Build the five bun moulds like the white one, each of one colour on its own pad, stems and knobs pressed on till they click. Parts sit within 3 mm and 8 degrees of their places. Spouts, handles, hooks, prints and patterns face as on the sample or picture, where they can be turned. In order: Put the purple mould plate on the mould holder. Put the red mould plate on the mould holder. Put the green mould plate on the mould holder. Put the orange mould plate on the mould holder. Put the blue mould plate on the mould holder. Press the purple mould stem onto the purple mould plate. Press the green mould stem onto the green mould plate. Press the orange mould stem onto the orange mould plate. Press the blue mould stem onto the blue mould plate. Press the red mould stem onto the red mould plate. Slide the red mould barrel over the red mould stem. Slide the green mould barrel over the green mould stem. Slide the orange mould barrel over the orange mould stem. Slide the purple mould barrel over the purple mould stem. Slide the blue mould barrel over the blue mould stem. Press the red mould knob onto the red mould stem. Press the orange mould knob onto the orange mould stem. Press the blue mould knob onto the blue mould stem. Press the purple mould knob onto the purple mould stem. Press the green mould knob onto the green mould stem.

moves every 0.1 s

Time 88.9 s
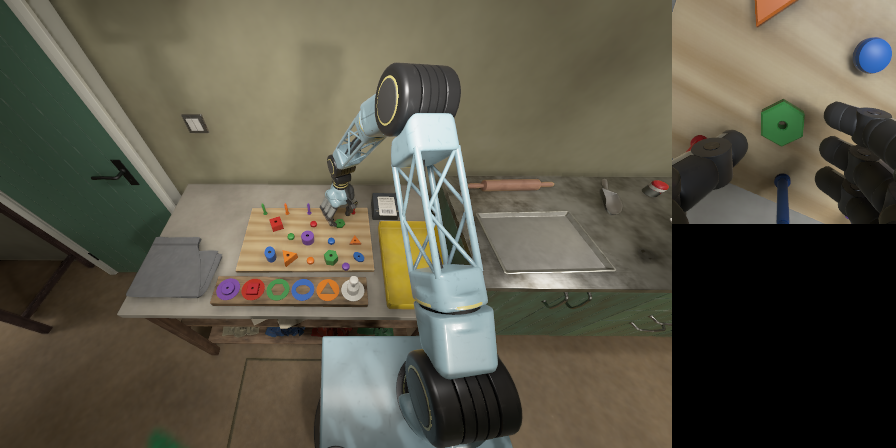C551 R503709433499600499410498456058t500458676i530540678m500540678r470539678e534552364

hold
hold
R500507499500499500500t500501499
R500514498t500504499i500499500m500498500r500499500
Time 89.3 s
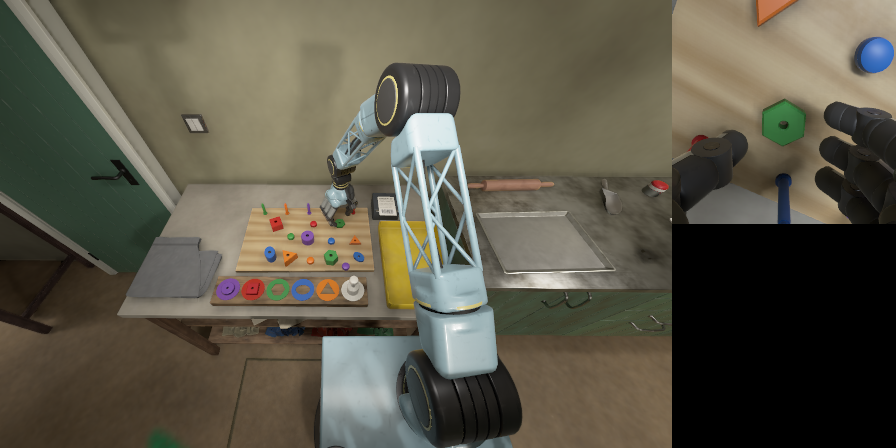C551 R503710433499600499411499455058t500458676i530540678m500540678r470539678e533552364

R500520499t500501500m500499500
R500520500t500502500m500499500
R500517499t500499500
R500511499
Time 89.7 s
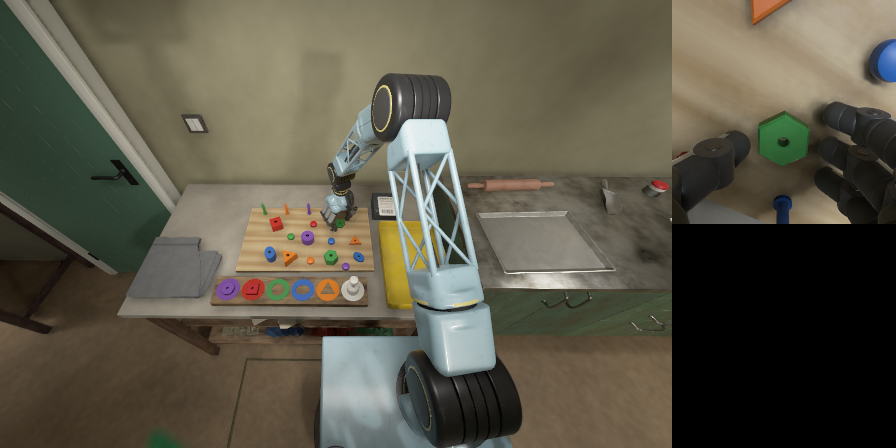C551 R503718432499600499411499455055t500460676i530539678m500539678r470538678e533557367

R500505500
hold
R500501500
hold
Rt500501500m500498500r500499500
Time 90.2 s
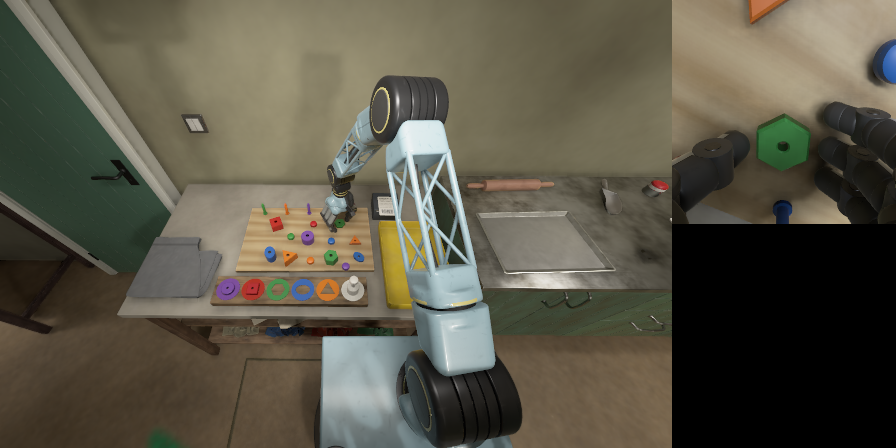C551 R503719432499600500411499455055t500460675i530539678m500538678r470538678e532558368

R500501500500499500500t500505500i500496500m500495500r500495500
Rt500508500i500492500m500492500r500492500
Rt500510500i500489500m500495500r500490500
R500501499500501500500t500504500i500496500m500495500r500495500
